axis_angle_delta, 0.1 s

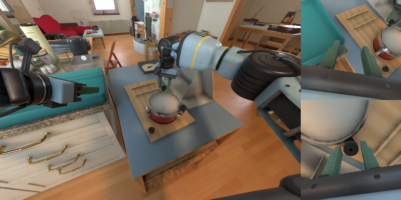R 665 -146 119, 0 1 -100, 48 88 1, 37. L 517 158 249, 73 -36 -58, -44 -90 0, 43. Base. Head -8 44. Camera 220 -11 456, 72 -9 -69, -13 -99 0

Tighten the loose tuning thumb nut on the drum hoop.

right position: 0.0 0.0 0.0; rotation: 0.00 -0.01 1.00 28.4
left position: 0.0 0.0 0.0; rotation: 0.13 0.55 0.83 0.1
base: 0.0 0.0 0.0
